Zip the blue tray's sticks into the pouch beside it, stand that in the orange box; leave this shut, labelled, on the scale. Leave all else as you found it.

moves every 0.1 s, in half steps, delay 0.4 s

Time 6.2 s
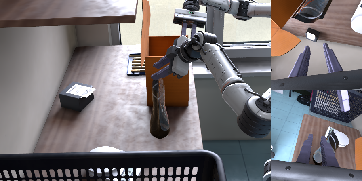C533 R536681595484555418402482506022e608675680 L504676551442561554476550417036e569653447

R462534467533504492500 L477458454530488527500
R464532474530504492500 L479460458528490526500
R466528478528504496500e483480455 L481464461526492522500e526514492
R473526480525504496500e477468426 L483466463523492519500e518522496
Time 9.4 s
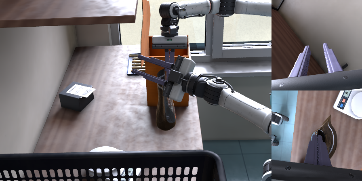C533 R521701578495594467401499510002e582653646 L490652525416490554459576450036e597659433

R587464551500522497500 L528500634470546518500
R582470554500522497500 L538506634463548527500
R577476561500520497500 L546510627459548537500
R571480569501516498500 L550518618457546543500
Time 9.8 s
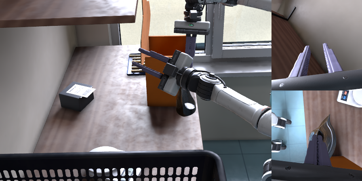C533 R544690588488594468405499531002e595649670 L492651543430493571447572455036e585656437

R568486577501516498500 L555524612455546544500
R563492583500514497500 L555534602457546545500
R559496590500512497500 L553540590456546547500
R556500593500512497500 L548546580455546549500
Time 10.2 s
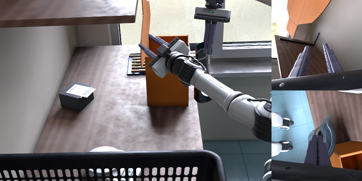C533 R561684601483594470411499545002e610647684 L501653572460504592418543462036e567651449

R552504595501512498500 L544550572456546550500
R542510595501512498500 L540554561459546549500
R533518594501512498500 L532554551459544549500
R523524591501512498500 L523552544456542550500
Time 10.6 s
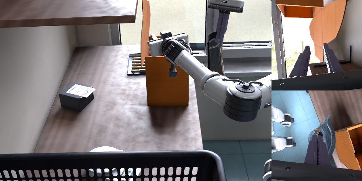C533 R573682617481594471415499553002e625649693 L512660592486524596401505484036e557646460

R514530589501514498500 L516552539456542550500
R501538590500514500500 L509550531458542548500
R491546587502514501500 L503546527458542548500
R482552583502516501500 L498538520461536543500
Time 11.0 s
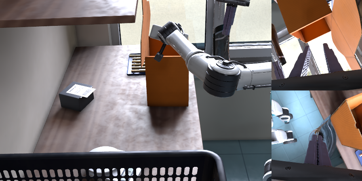C533 R583684638479594473421500561002e650653699 L521671606504553585408468524036e547639479

R476552577502516501500 L495530516467530538500
R480542557502512501500 L495520511476522527500
R486526537502508501500 L495512506485512517500
R491512519 L499506502494504508500
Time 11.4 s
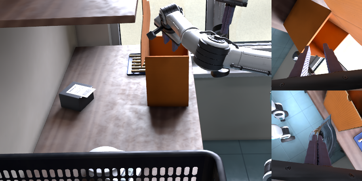C533 R584693657477594475427500568002e666655699 L523683613503579561440453564036e544631500

hold
hold
hold
hold
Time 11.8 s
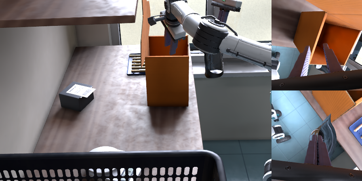C533 R580702671474594477434500575002e670656698 L522688616494589545463456582036e545626513

hold
hold
hold
L499502502496504502500
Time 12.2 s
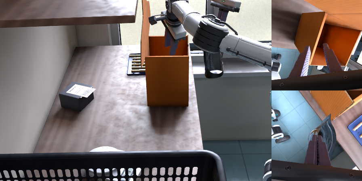C533 R580702671474594478434499575002e670656698 L522688616493589545463456582036e546626513

L499504502491506506500
L498506503486510512500
L495508506480514520500
L494510508476516522500
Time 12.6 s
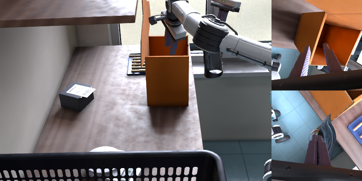C533 R580702671474594478434499575002e670656698 L522688616493589545463456582036e546626513

L496512509474518523500
L494512508472518524500
L494510508472518524500e528482560
L494510508472518524500
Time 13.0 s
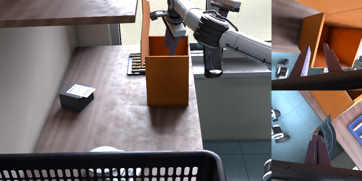C533 R580702671474594478434499575002e670656699 L522689616488593536474462589036e547624519

L493508510475518524500
L494512508478516521500
L495520506480514518500
L496530505486510512500
